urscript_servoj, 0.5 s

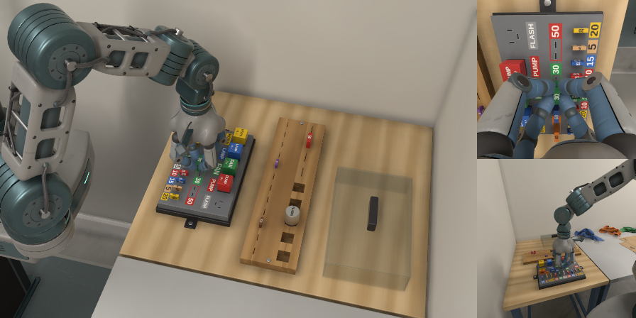R joints 37 -90 16 115 0 49 -81, 400 180 868, 0 0 -100, -70 71 0, 9, tips 0 -14 156, 15 0 156, 0 14 156, -14 0 156. Torso joints 535. Base. Camera 675 -619 1833, -15 64 -75, 97 24 1
servoj([0.6414, -1.5743, 0.2785, 2.0032, -0.0002, 0.8584, -1.4200])
rq_move(241)
set_thumb([0.000, -0.014, 0.156])
set_index([0.015, 0.000, 0.156])
set_middle([0.000, 0.014, 0.156])
set_ring([-0.014, 0.000, 0.156])
set_torso([0.535])
set_base([0.000, 0.000, 0.0000])

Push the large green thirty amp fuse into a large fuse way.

servoj([0.6404, -1.5448, 0.2963, 1.9845, -0.0358, 0.8745, -1.4215])
rq_move(255)
set_thumb([0.000, 0.019, 0.132])
set_index([-0.030, 0.000, 0.114])
set_middle([0.000, -0.032, 0.113])
set_ring([0.030, 0.000, 0.116])
set_base([0.000, 0.000, 0.0002])
